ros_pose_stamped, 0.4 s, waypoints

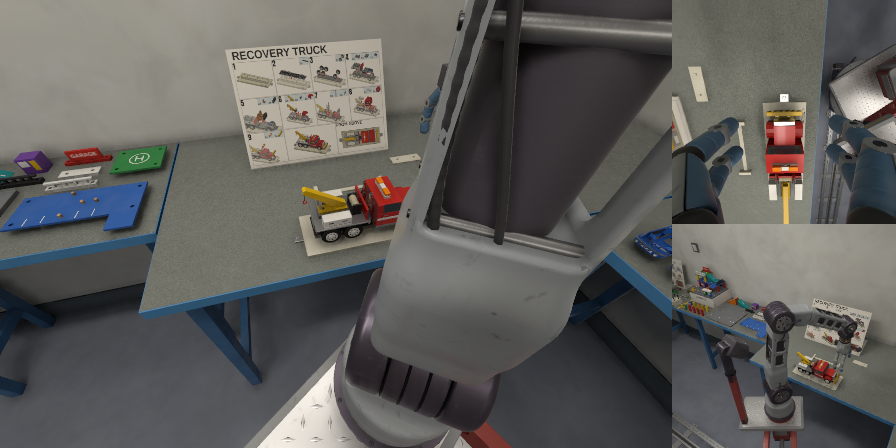R 478 -351 998, 0 0 -100, -86 50 0, 100, tips 18 -58 147, 18 58 147, -18 58 147, -18 -58 147. Base. Camera 299 134 1271, 48 -48 -73, -71 -70 0
pose: {position: {x: 0.4779, y: -0.3506, z: 0.9985}, orientation: {x: -0.498, y: 0.867, z: -0.002, w: 0.002}}
gripper: {position: 0.1001}
thumb: {thumb_x: 0.0185, thumb_y: -0.0581, thumb_z: 0.1467}
index: {index_x: 0.0184, index_y: 0.0580, index_z: 0.1471}
middle: {middle_x: -0.0184, middle_y: 0.0585, middle_z: 0.1466}
ring: {ring_x: -0.0184, ring_y: -0.0579, ring_z: 0.1466}
base: {forward: 0.0000, left: 0.0000, turn_left: 0.000}

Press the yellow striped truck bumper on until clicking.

pose: {position: {x: 0.4790, y: -0.3504, z: 1.0147}, orientation: {x: -0.502, y: 0.865, z: 0.001, w: 0.001}}
gripper: {position: 0.1004}
thumb: {thumb_x: 0.0185, thumb_y: -0.0583, thumb_z: 0.1466}
index: {index_x: 0.0184, index_y: 0.0583, index_z: 0.1470}
middle: {middle_x: -0.0184, middle_y: 0.0589, middle_z: 0.1470}
ring: {ring_x: -0.0184, ring_y: -0.0583, ring_z: 0.1471}
base: {forward: -0.0004, left: -0.0006, turn_left: 0.000}
